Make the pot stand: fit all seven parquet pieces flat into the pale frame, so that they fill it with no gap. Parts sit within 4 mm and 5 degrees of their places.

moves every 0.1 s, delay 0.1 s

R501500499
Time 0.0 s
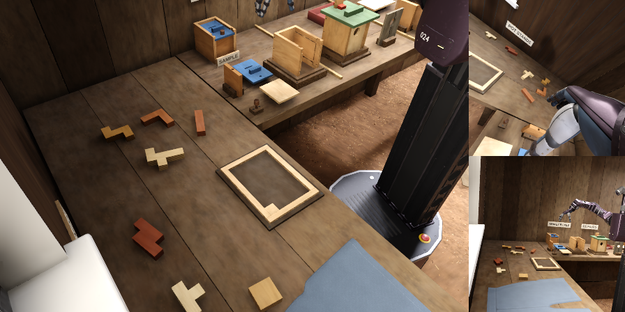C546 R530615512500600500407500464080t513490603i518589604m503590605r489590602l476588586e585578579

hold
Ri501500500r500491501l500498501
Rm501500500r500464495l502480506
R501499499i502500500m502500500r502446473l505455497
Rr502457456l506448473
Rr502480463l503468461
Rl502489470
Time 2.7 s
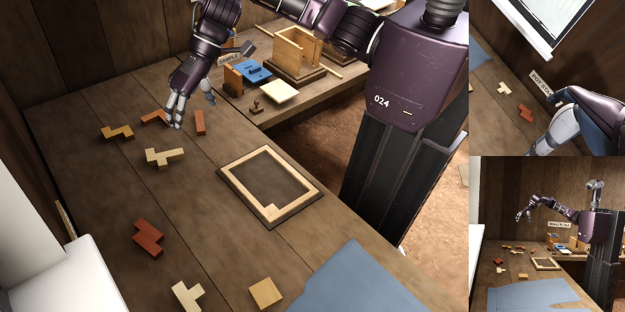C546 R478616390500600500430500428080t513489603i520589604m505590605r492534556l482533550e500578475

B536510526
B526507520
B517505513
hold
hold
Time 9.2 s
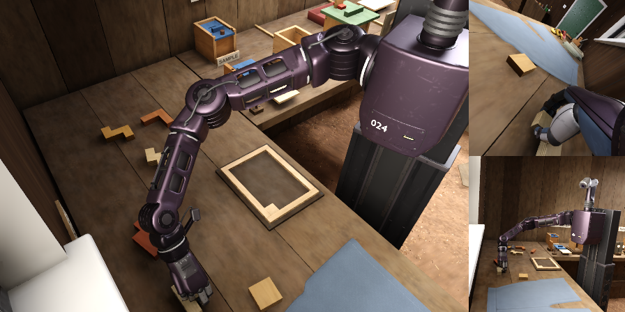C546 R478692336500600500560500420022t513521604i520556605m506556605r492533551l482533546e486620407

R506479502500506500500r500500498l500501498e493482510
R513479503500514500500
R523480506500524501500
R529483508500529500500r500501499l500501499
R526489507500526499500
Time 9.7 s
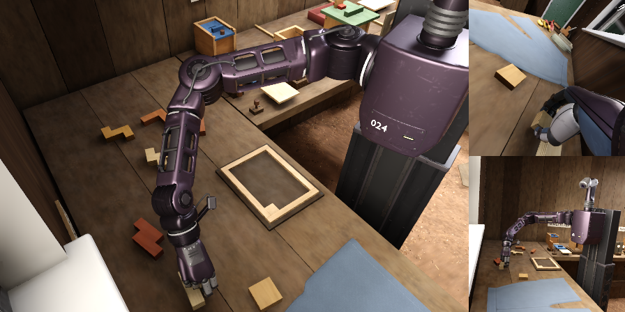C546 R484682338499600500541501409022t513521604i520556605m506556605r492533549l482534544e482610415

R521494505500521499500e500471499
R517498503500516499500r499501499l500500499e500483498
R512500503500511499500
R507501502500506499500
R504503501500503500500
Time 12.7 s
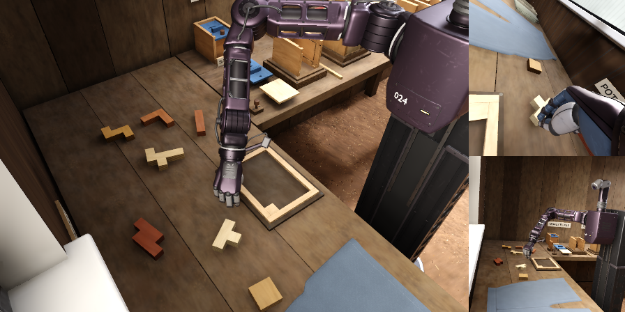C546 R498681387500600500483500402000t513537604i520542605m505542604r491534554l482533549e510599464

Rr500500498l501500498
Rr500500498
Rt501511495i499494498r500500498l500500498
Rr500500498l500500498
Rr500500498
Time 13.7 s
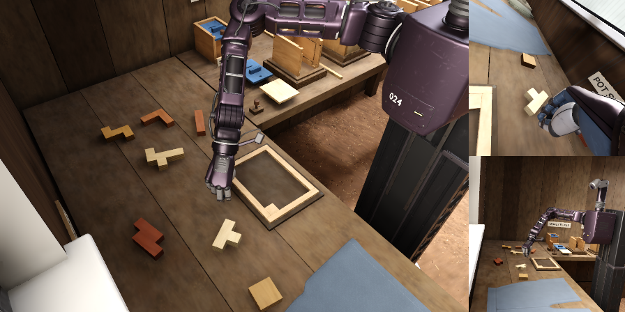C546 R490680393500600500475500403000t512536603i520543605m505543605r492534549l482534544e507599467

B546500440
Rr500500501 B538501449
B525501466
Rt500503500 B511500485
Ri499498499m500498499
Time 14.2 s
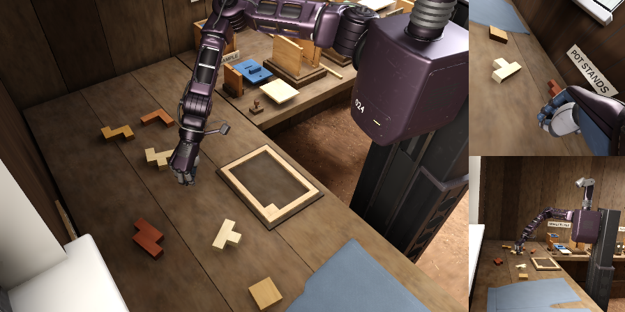C546 R469681405501600500459500409000t512536603i521543605m505543605r492535551l482534546e500599477

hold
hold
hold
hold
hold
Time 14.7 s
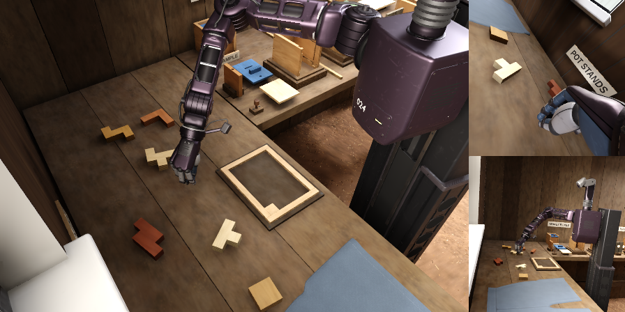C546 R470681405500600500459500409000t512536604i520542605m505542605r492535551l482534546e499599477

hold
R503500497500497500500t500502499i499499500m500499500
R505500494500493500500t499492501i501509502m501510502r500500501l500500501e499503498
R510501486500483501500t499474502i502524502m501524502r500499503l501499502e498512495
R516503480500474501500t500465501i502531501m500533501r500498503l500499503e498521494
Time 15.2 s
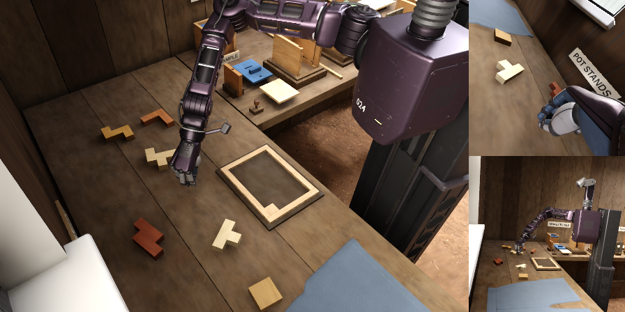C546 R470681404500600500463500407000t512535604i520544606m505544605r492534551l482534546e499599476

R521504474500465500500t501471499i500527498m500524499r500499503l500499503
R523504470500460500500i498517498m500516498
R524504468500458500500
R525504467500457500500r500501501
R525505468500457500500t500499500e494518458
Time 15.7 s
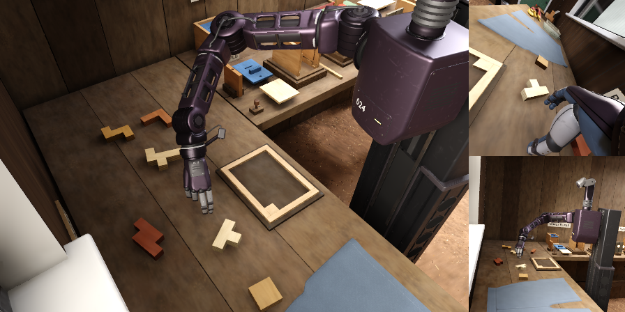C546 R479683392500600500519500402066t513500604i520579606m505579606r492533555l482533550e497611469

R524504468499457500500e495513452
R524504469500458501500
R523504470500461501500
R520504476500467500500e503504454
R515503481500474500500
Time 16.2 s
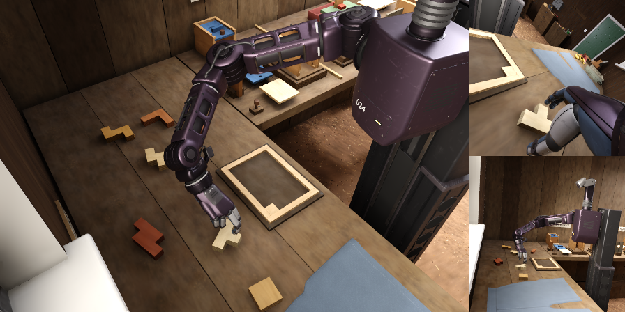C546 R492686375500600500583500444068t513499604i520580606m506580605r492534555l482533550e495618445

R508501489500485501500
R505500494500493501500
hold
R501499499500499500500
R501500500
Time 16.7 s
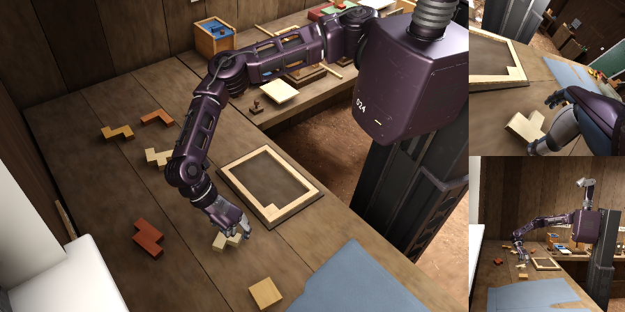C546 R495686371500600500592500461068t513499604i520580606m506580605r492534555l482533550e496619434

hold
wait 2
R501509499
R501518499
R501522499
R501518500
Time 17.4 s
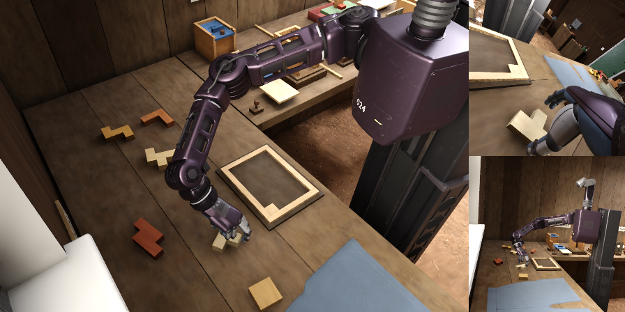C546 R495690371500600500592500461068t513499604i520580606m506580605r492534555l482533550e497621433

R501510500
hold
hold
hold
Rt500506500i500496500m500495500
hold
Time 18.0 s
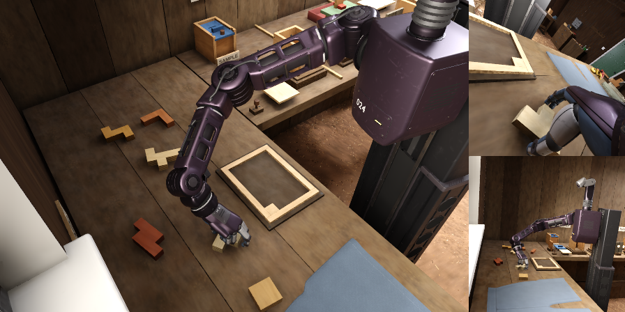C546 R495694371500600500592500461068t513499604i520580606m506580605r492534555l482533550e498624432

Ri500496500m500495500
Rt500505500i500496500m500495500
Rt500505500i500496500m500495500
Rt500505500i500496500m500495500
Rt500499500i500496500m499500500
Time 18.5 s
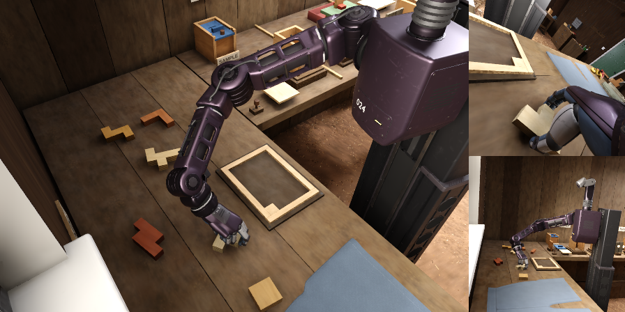C546 R495694371500600500592500461053t513507604i520573606m505572605r492534555l482533550e498624432

Ri500496500
Rt500504500i500499500m500498500
Rt501514499i500497500m500494499r500500498l501500499
Rt501521498i499494499m500491498l501500498
Rt501520498i499492499m500491498r500500497
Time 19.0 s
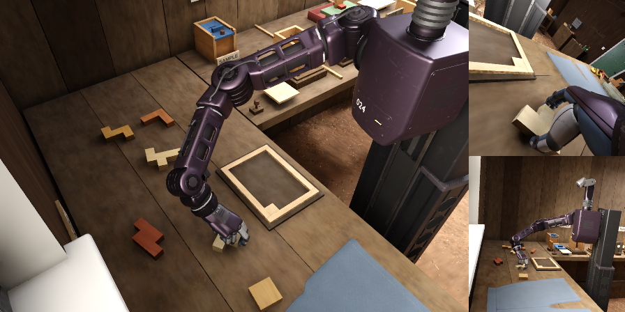C546 R495694371500600500592500461051t513508604i520572606m505571605r492534554l482533549e498624432

R501498499i499490499m500489498l501500498
R501494499t501519498r500500498l501500498
R501488499r500500498
R501484500r500500498l500500498
R503481502e494485506
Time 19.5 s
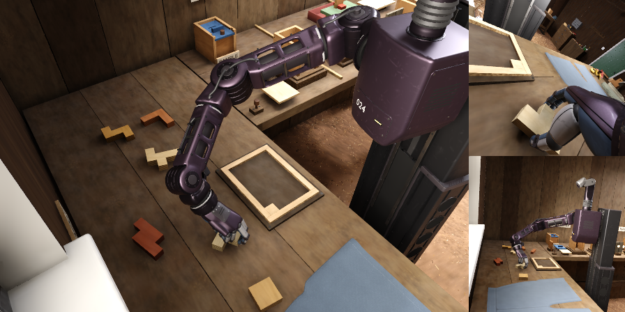C546 R495692371500600500592500461050t513508605i520571605m505571605r492534551l483533546e498623432

R505480506500501500500t500520497r500500498l500500498
R510479516501505500500
R518479530500509500500
R526481544500513500500r500501498l500501499
R531485553500516500500e502481571
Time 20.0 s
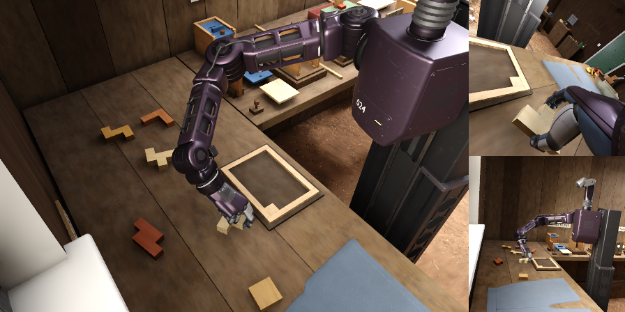C546 R498683377500600500590501456050t513508604i520571605m505571605r492534549l483533544e495615443

R534491557500518499500e510484574
R535497558500518499500e517487571
R535501557500518499500r499501499l500501500
R534504556501518500500
R531506550501516499500
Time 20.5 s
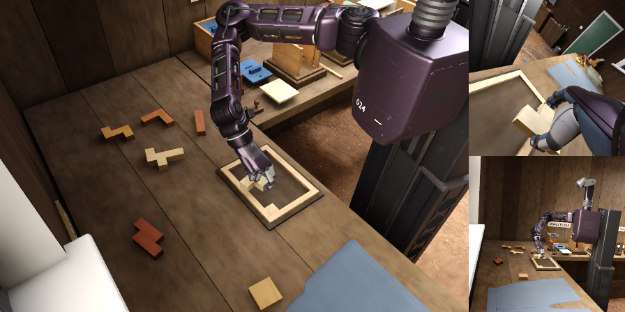C546 R515679407499600500571500429050t513508604i520571605m505571605r492535547l482534543e500608478

R525507540500512499500
R517508526500508500500
R509508514500504500500
R504506505
R501503501
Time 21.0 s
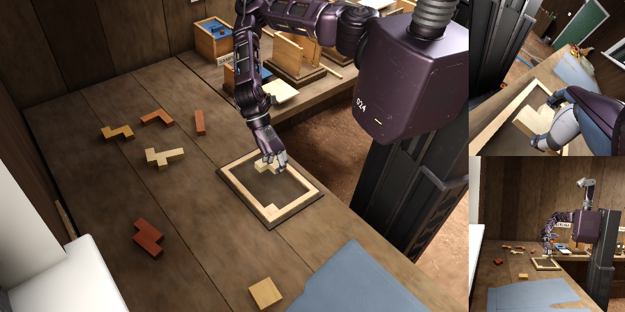C546 R525683423500600500558500419050t513508604i520571605m505571605r491535547l482535543e513608498

R501501499501500500500
R501500499
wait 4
R500500499
hold
R500500499
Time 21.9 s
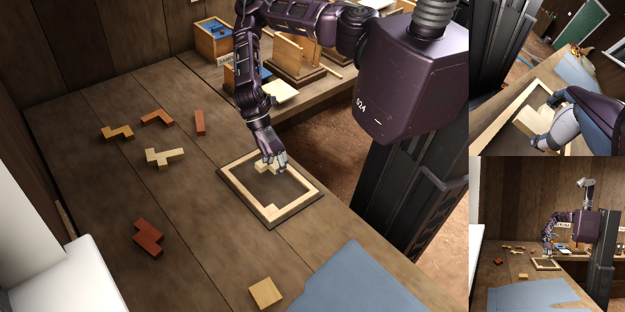C546 R525684423500600500558500419050t513508604i520571605m505571605r491535547l482535543e513609498

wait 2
R501503499500501500500
R501507499
R501510499
R501510500
R501509500
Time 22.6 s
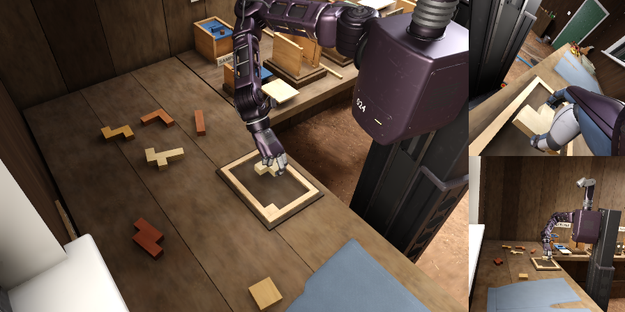C546 R525686423500600500558500418050t513508604i520571605m505571605r491535547l482535543e513610497

R501508499
R501508499e497501496
R501507499
R502506500
R503505502
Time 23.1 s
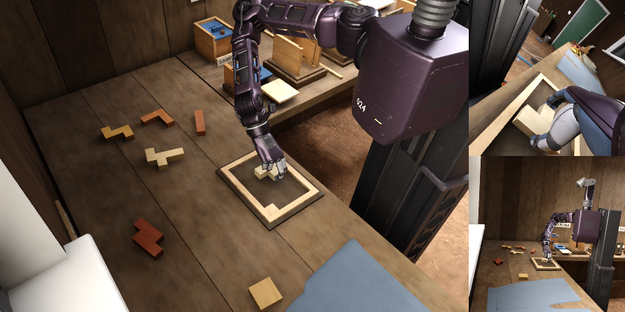C546 R525690423500600500558500418050t513508604i520571605m505571605r491535547l482535543e512611496

R503503502
hold
R501501499
hold
hold
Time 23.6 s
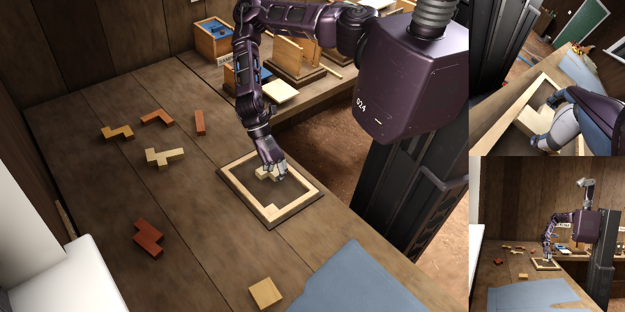C546 R525692424500600500558500418050t513508604i520571605m505571605r491535547l482535543e512612496

hold
Rt501510499i500495500m500495499
Rt500499500i500499500m500499500
Rt500498500i500502500m500502500
Rt500496500i500504500m500504500
Rt500492500i500509500m500509500r500500501l500500501
Ri500507500m500507500r500498503l500499503
Rt500496500i500504500m500504500r500499505
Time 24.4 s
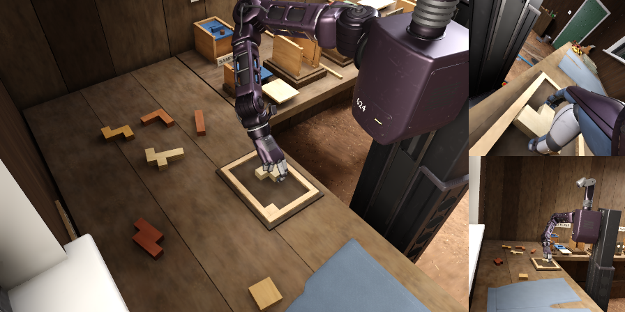C546 R525692424500600500558500418064t513501605i520578605m505578605r491535548l482535544e512612496

Rl501499505
R501496499r500500502
R501489499r500500502
R499483501500501500500i500499500l500500501
R497481503500504500500r500500502l500500501
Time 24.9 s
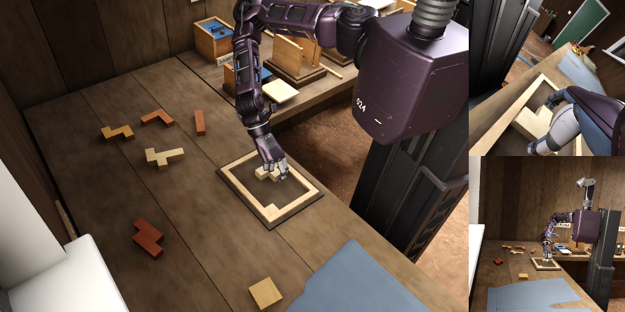C546 R525689424500600500558500418068t513499604i520580605m505580605r491534553l482533549e512611496

R490482510500511500500
R481485519500520500500r500500502
R473489528500529500500
R467492534500535500500
R463494537500539500500
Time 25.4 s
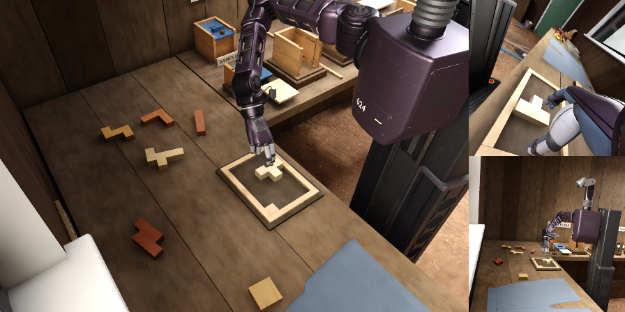C546 R518683431500600500536500407067t513499604i520579605m505580605r491534555l482533550e522606507

R462496537500539500500
R463497537500539501500
R462498538501539501500
R462500538501540500500
R462501537500539500500
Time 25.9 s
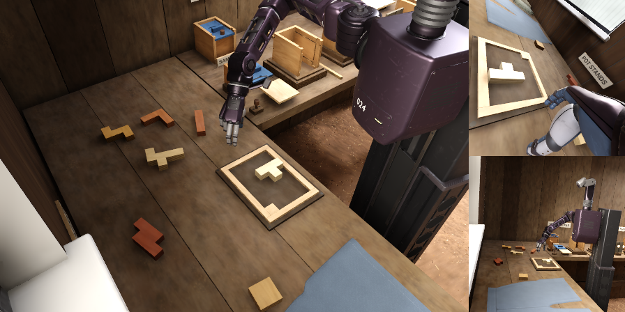C546 R498680452500600500464500407067t513499604i520579605m505580605r491534555l482533550e540604518

R462503537500539501500
R463505537501539501500
R463506536501539500500
R463507535500538500500
R467507531500534501500
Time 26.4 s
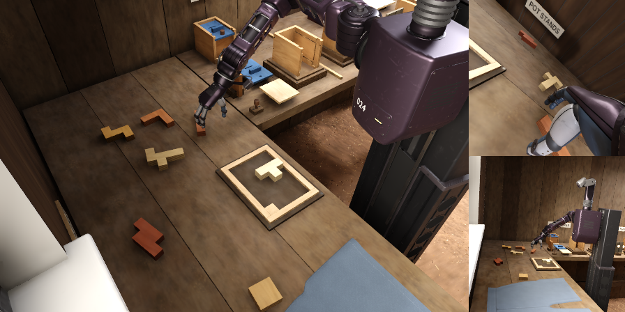C546 R479682471501600499413500450067t513499604i520579605m505580605r491534555l482533550e543603519

R473507525501527501500
R481506517501519501500
R490506509501511500500
R496505503501505500500
hold
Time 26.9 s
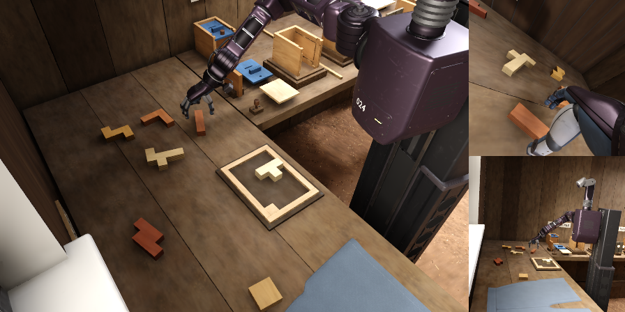C546 R469686481500600499401500483067t513499604i520579605m505580605r491534555l482533550e538604517

hold
hold
R501502499t500506500i500493500m500494500
R501506499t500512500i500487500m500488500
R500509500t500512500i500488500m500488500
R500510500t500510500i500495500m500495500
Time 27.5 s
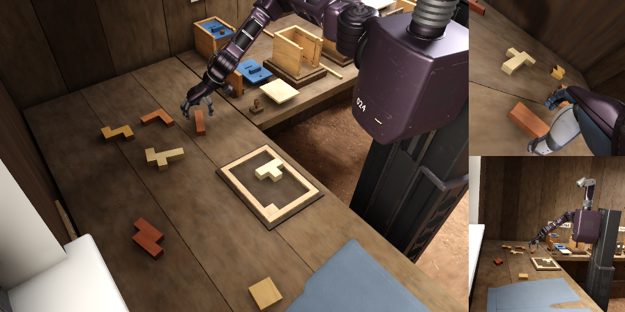C546 R469687481500600500401500484061t513502605i520575605m505576605r491534555l482533550e537604516

R500510500t500504500i500497500m500495500
R501511498t500499500i500499500m500499500
R501510499t500504500i500496500m500496500r500500499
R500507499t500502500i500499500m500499500r500499500
Rt500507499i500497499m500497499r500500499
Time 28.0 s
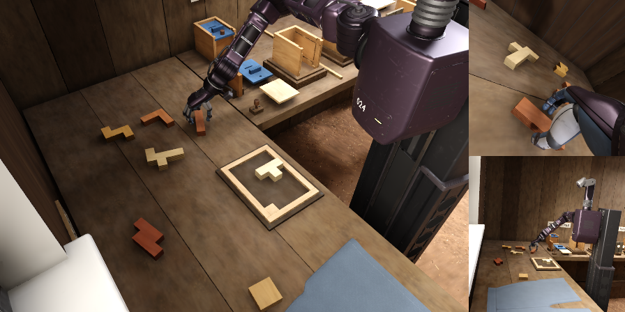C546 R469693481500600500401500484041t513512605i520565605m505566605r491534555l482533550e534606515

R500501499t500499500i500501500m501500500r500500501
Rt500499500
hold
hold
Rt500505500i500495500m499495500
hold
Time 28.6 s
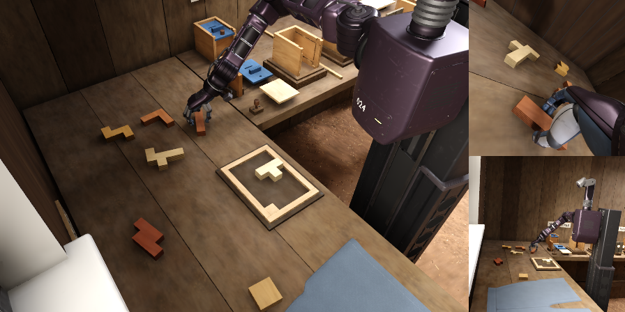C546 R469694481500600500401500484037t513515604i520565605m506565605r492534556l482533550e534606514

Ri500495500m500495500
Rt500504500i500495500m500495500
Rt500504500i500495500m500495500
Rt500504500i500495500m500495500
Rt500502500i500499500m500499500
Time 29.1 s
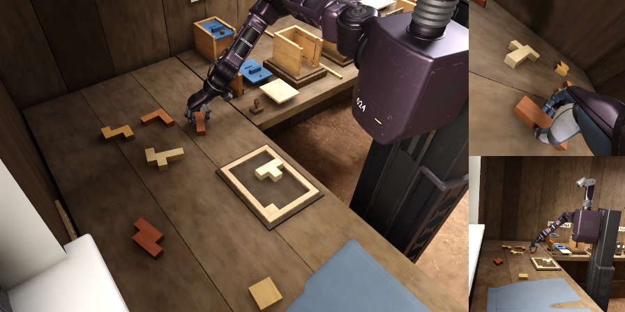C546 R469694481500600500401500484025t513520605i520558605m505557605r492534556l482533550e534606514

Rt501508498i499497499m500497499r500500498l500500499
Rt501515496i499495498m500495497l500500498
Rt501516495i499493498m500493497r500500497
R501497499t501516496i499492498m500492497l501500498
R501493499t501515496r500500498l501501498
R501488499r500500498
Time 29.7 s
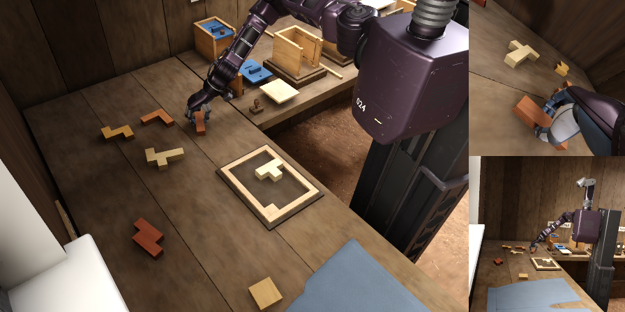C546 R469694481500600500401500484022t513522604i520557605m506557605r492534553l482533548e534606514

R501485499r500500498l500500498
R504482499
R511479499500498500500r500500498l500500498
R524479499500496500500
R539479498500493500500e541496514
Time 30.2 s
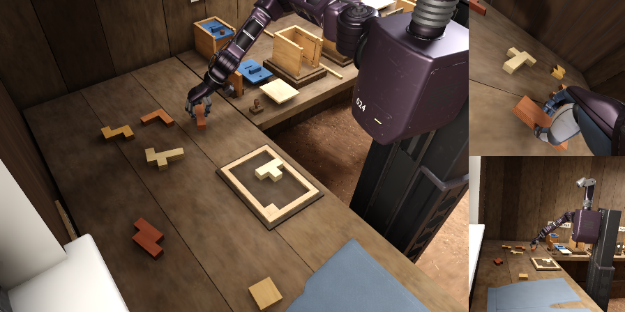C546 R471686481500600500401500483022t513522604i520557605m506557605r492533550l482534545e539604517

R541485498500493500500r500501498l500501498e540497513
R529494498500495500500e526499507
R513501499
hold
hold
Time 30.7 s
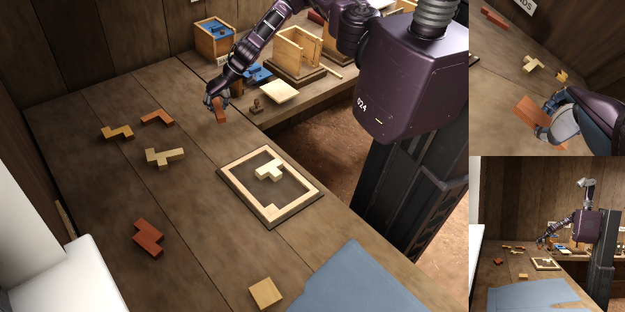C546 R485680481499600500403499475022t513522604i520557605m506557605r492534548l482535543e553602522

Rr500501499
hold
B499501501
B497506504
B491516511
